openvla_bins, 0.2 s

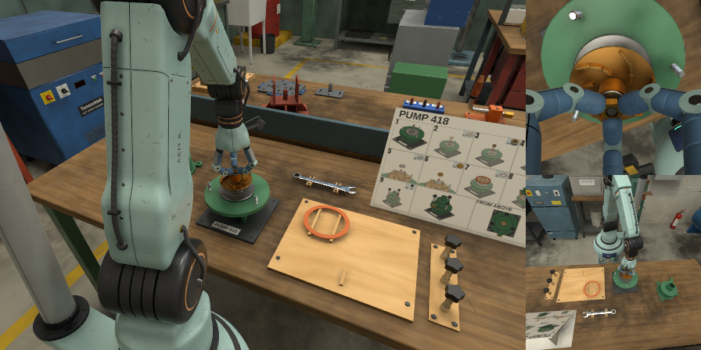R -75 -9 841, 2 79 62, 13 61 -78, 13, tips 0 -16 132, 12 6 131, -12 6 131. Base. Camera 653, -2 -79 -61

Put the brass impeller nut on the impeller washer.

128 128 128 128 113 115 20 128 126 129 131 129 130 126 129 130 128 128 128
